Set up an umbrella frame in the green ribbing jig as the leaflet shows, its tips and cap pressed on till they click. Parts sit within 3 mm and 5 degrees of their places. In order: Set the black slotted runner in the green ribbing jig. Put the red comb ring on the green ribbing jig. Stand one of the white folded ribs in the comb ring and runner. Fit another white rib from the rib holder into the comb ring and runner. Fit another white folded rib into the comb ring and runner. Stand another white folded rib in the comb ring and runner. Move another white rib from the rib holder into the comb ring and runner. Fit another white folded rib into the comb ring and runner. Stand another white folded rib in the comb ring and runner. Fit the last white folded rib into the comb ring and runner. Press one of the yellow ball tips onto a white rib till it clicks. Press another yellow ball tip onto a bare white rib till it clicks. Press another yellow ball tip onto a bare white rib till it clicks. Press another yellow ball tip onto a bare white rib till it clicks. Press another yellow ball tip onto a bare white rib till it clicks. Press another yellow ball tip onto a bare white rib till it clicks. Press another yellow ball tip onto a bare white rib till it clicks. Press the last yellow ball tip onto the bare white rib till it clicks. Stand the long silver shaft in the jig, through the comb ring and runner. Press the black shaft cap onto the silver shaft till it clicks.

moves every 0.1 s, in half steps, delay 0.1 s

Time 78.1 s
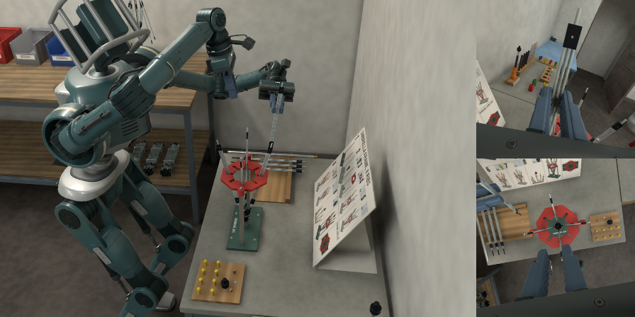C535 R492661554526597497489500401017e435634501 L523683573496509400400492504012e476716673

L411464421485512489500
L406490425494506495500
L415514436
R500500500 L434532452
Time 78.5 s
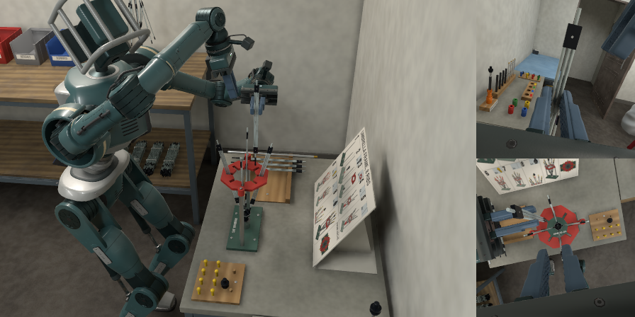C535 R492661554526597497487500401017e435634501 L507677559488500401401500512012e478719665

L464538474
L489536492
L500524500
hold
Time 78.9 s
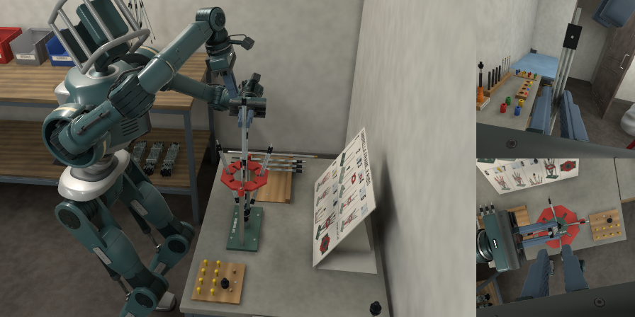C535 R492661554526597497487500401017e435634501 L498685552488500401401500512012e476723664

hold
hold
R518514498
R536530499
R538542498
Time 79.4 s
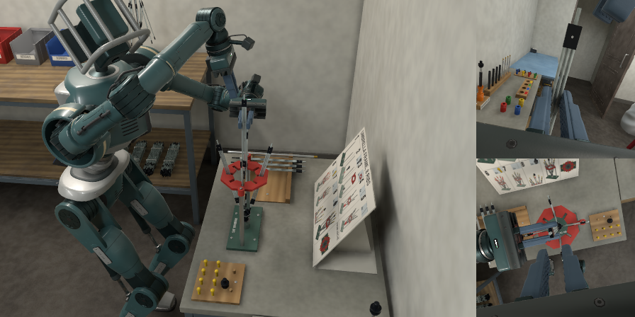C535 R494662554526597497487500401017e435634502 L498685552488500401401500512012e475724664

R528540498
R514524498
R504508498
hold
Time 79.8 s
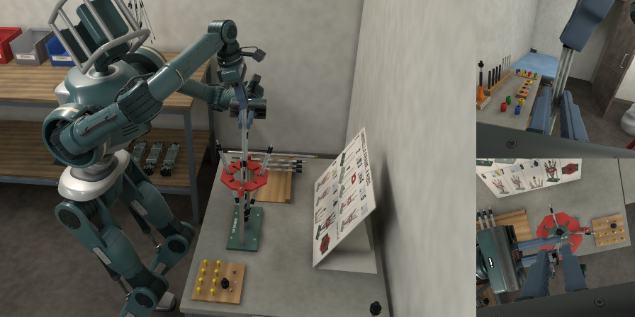C535 R500670554525597497487500401017e439638502 L499685552488500401401500512012e475724664

R500500500500500500482
hold
hold
hold
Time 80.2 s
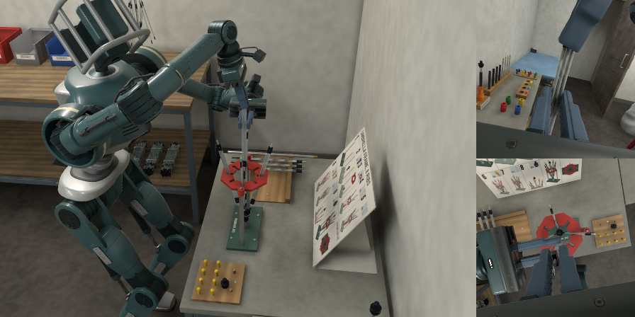C535 R500670554526597497487500401010e439638502 L499685552488500401401500512012e475724664

hold
hold
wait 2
L500500500501500498514
hold
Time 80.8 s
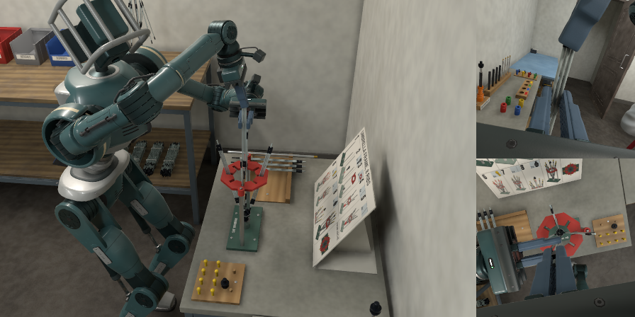C535 R500670554526597497487500401003e439638502 L499685552488500401401500512012e475724664

hold
hold
L504500528
L511500580
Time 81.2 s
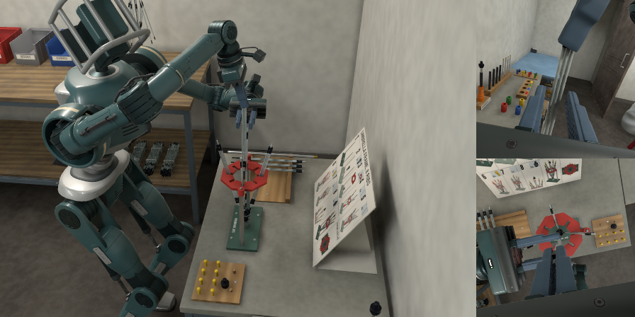C535 R500670554525597497487500401003e439638502 L499685552488500401401501512026e475724664

L524506616504494505495
L541516624510486510500
R498514499500490500500 L561528613521476515500
R497540498500472500500 L578542601529464521500
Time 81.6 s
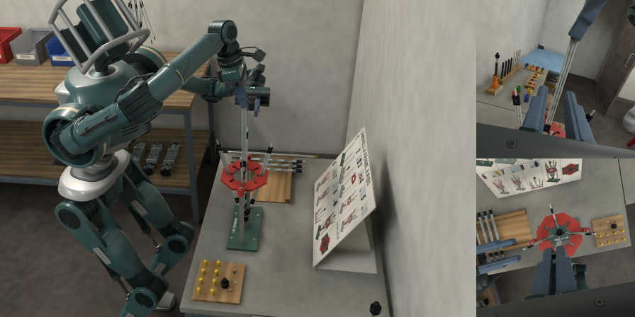C535 R500670554525597497487500401003e439638502 L503687573493503400400497507021e468722680

R495560496500458500500 L582558589533458526500
R495566496503452500500 L575576577534454527500
R495564496503452500500 L562588567534454527500
R494564495502452501500 L554598561537452527500
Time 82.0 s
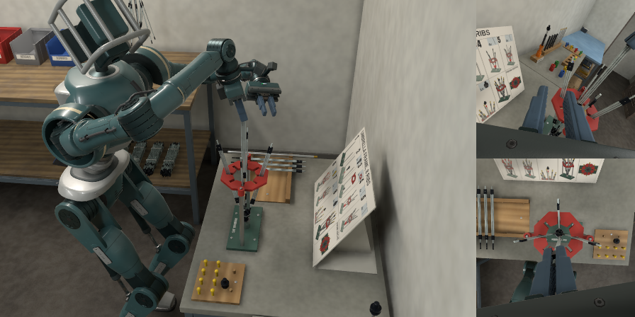C535 R499682553526596505517501402003e439645495 L521701593521529407406480472021e461711695

R495564496500452500500 L547604558537454527500
R495564496502454501500 L542608555536454529500
R495558496502458501500 L538614557536452529500
R495546496500466500500 L535616555538452530500
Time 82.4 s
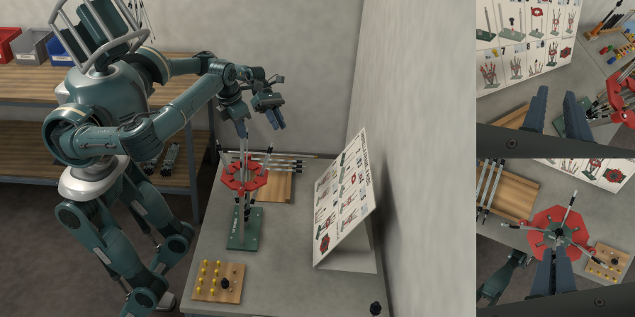C535 R498694552523596513546501411003e440655488 L529719604539554425423475442021e459704700

R496530499501478498500 L533614556537452527500
R497514500500490500500 L533612556537452527500
L531612557536454529500
R502500501500500500500 L528612557536454529500
